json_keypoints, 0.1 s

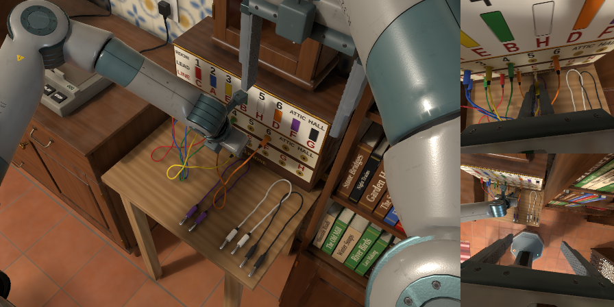R 530 -61 549, 0 0 -100, 6 -100 0, 128. L 699 153 103, 45 2 -89, 5 -100 0, 11. Base. Camera 183 -230 917, 48 37 -79, 64 -77 3
{"right": {"points": [529.9, -60.2, 669.4, 525.7, 13.2, 549.1, 533.9, -134.6, 549.7]}, "left": {"points": [645.1, 150.4, 210.5, 699.9, 137.9, 103.3, 698.3, 168.9, 103.4]}, "base": [0.0, 0.0, 0.000]}

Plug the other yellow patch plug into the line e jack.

{"right": {"points": [529.5, -60.2, 669.5, 525.3, 13.2, 549.2, 533.5, -134.6, 549.8]}, "left": {"points": [651.9, 150.7, 179.6, 707.0, 143.7, 72.8, 705.8, 164.1, 72.8]}, "base": [-0.1, 0.0, 0.000]}
